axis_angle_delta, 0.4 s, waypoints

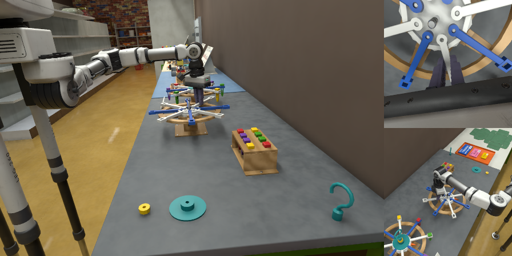R 738 243 114, 5 4 -100, -59 81 0, 11. Base. Camera 497 -791 402, 18 92 -36, 98 -21 -6

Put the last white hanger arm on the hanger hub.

position: 0.0 0.0 -1.0; rotation: -0.60 0.80 0.01 3.7; gripper: 0.0
base: 0.0 -0.1 0.0
